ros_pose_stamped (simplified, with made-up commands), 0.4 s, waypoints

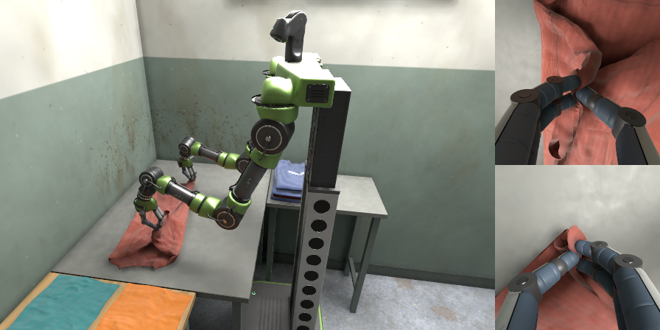R 557 -364 879, -23 -4 -97, -86 48 18, 0, tips 0 -7 145, 12 5 147, -12 5 146. L 561 138 928, -27 0 -96, 95 15 -27, 0, tips 0 6 145, 12 -6 147, -12 -7 147. Base. Camera 65 1120 1760, 10 -88 -46, -99 -12 2
right_pose: {position: {x: 0.5571, y: -0.3645, z: 0.8794}, orientation: {x: 0.507, y: -0.854, z: -0.041, w: 0.110}}
right_gripper: {position: 0.0000}
right_thumb: {thumb_x: 0.0000, thumb_y: -0.0068, thumb_z: 0.1451}
right_index: {index_x: 0.0115, index_y: 0.0054, index_z: 0.1473}
right_middle: {middle_x: -0.0115, middle_y: 0.0051, middle_z: 0.1463}
left_pose: {position: {x: 0.5606, y: 0.1379, z: 0.9281}, orientation: {x: -0.645, y: -0.752, z: 0.089, w: 0.106}}
left_gripper: {position: 0.0000}
left_thumb: {thumb_x: 0.0000, thumb_y: 0.0060, thumb_z: 0.1453}
left_index: {index_x: 0.0115, index_y: -0.0058, index_z: 0.1465}
left_middle: {middle_x: -0.0115, middle_y: -0.0066, middle_z: 0.1465}
base: {forward: 0.0000, left: 0.0000, turn_left: 0.000}

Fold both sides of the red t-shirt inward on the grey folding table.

right_pose: {position: {x: 0.5645, y: -0.3643, z: 0.8666}, orientation: {x: 0.508, y: -0.852, z: -0.050, w: 0.118}}
right_thumb: {thumb_x: 0.0000, thumb_y: 0.0229, thumb_z: 0.1251}
right_index: {index_x: 0.0115, index_y: -0.0212, index_z: 0.1318}
right_middle: {middle_x: -0.0115, middle_y: -0.0185, middle_z: 0.1330}
left_pose: {position: {x: 0.5875, y: 0.1431, z: 0.8940}, orientation: {x: -0.643, y: -0.751, z: 0.097, w: 0.114}}
left_thumb: {thumb_x: 0.0000, thumb_y: -0.0249, thumb_z: 0.1244}
left_index: {index_x: 0.0115, index_y: 0.0182, index_z: 0.1324}
left_middle: {middle_x: -0.0115, middle_y: 0.0179, middle_z: 0.1324}
base: {forward: 0.0001, left: 0.0000, turn_left: 0.000}
